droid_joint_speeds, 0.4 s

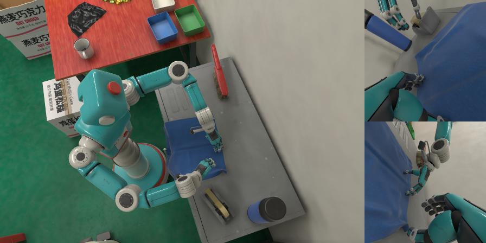R joints 85 16 -69 64 103 -52 -62, 464 48 881, 33 28 -90, -4 96 28, 36, tips 10 8 82, 13 54 83, 2 54 82, -9 55 80, -18 55 72. L joints 107 55 -116 95 84 -33 14, 432 170 809, 2 -2 -100, -87 50 -3, 63, tips 10 7 81, 14 -70 82, 3 -70 82, -8 -70 80, -18 -68 68. Torso joints 251. Camera 523 -181 1908, -22 33 -92, 89 46 -5

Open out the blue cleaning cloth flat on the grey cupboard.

[0.15, 0.18, 0.10, 0.09, 0.40, -0.87, 0.06, 0.43, 0.000, 0.000, 0.000, 0.000, 0.000, 0.000, 0.000, 0.000, 0.000, 0.000, 0.000, 0.000, 0.000, 0.000, 0.000, 0.00, 0.00, 0.00, 0.00, 0.00, 0.00, 0.00, 0.00, 0.003, -0.006, 0.003, 0.000, 0.000, 0.000, 0.000, 0.000, 0.000, 0.000, 0.000, 0.000, 0.000, 0.000, 0.000, 0.000]
